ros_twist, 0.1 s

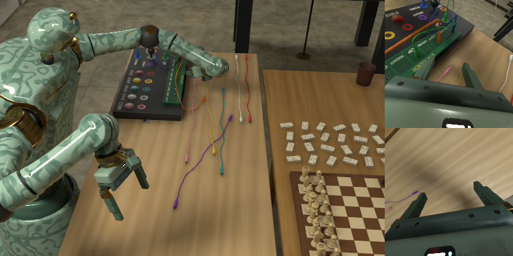R 489 -444 993, 32 -13 -94, -38 -92 -1, 110. L 592 469 840, -44 73 -53, 86 52 1, 64. Base. Camera 692 -1248 1840, -5 80 -60, 100 7 1

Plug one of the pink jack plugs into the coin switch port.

right_twist: {linear: {x: 0.000, y: 0.000, z: 0.000}, angular: {x: 0.00, y: 0.00, z: 0.00}}
right_gripper: {position: 0.110}
left_twist: {linear: {x: 0.004, y: -0.011, z: -0.077}, angular: {x: 0.07, y: 0.01, z: 0.01}}
left_gripper: {position: 0.064}
cmd_vel: {linear: {x: 0.000, y: 0.000}, angular: {z: 0.00}}
